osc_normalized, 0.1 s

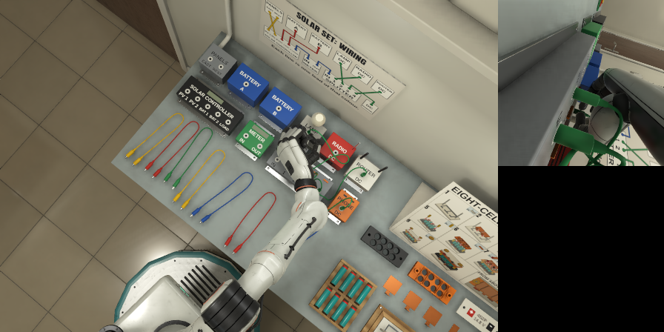R 818 189 56, 91 19 -36, -19 98 2, 0, tips 24 52 154, 26 81 156, 9 61 99, -14 58 88, -31 56 80. Base. Camera 441 90 1404, 12 11 -99, 72 -70 1

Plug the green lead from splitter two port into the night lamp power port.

[0.000, 0.000, 0.000, 0.000, 0.000, 0.000, 0.96, 0.000, 0.000, 0.000, 0.000, 0.000, 0.000, -0.001, -0.006, -0.001, 0.000, 0.000, 0.000, 0.000, 0.000, 0.000, 0.000, 0.000, 0.000]
